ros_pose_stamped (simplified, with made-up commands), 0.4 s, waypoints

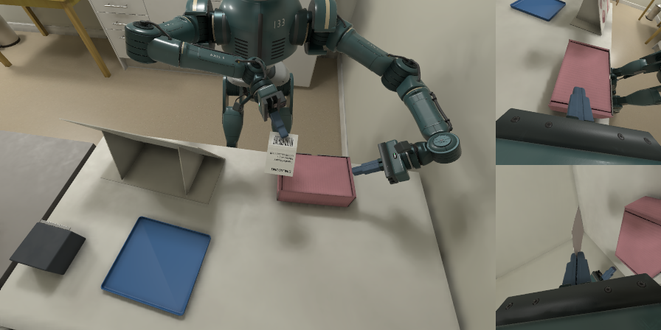R 513 65 256, 86 40 -31, -36 5 -93, 0. L 552 296 139, -6 -77 -64, -100 8 0, 0. Base. Camera 933 -11 738, -55 -3 -83, -3 100 -1
right_pose: {position: {x: 0.5130, y: 0.0648, z: 0.2564}, orientation: {x: -0.637, y: 0.499, z: -0.266, w: 0.524}}
right_gripper: {position: 0.0002}
left_pose: {position: {x: 0.5524, y: 0.2959, z: 0.1392}, orientation: {x: 0.615, y: -0.663, z: 0.290, w: 0.313}}
left_gripper: {position: 0.0000}
base: {forward: 0.0000, left: 0.0000, turn_left: 0.000}

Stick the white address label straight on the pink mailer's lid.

right_pose: {position: {x: 0.4881, y: 0.1498, z: 0.1748}, orientation: {x: -0.647, y: 0.492, z: -0.252, w: 0.526}}
right_gripper: {position: 0.0004}
left_pose: {position: {x: 0.5799, y: 0.3032, z: 0.1355}, orientation: {x: 0.614, y: -0.663, z: 0.290, w: 0.313}}
base: {forward: -0.0001, left: -0.0002, turn_left: 0.000}
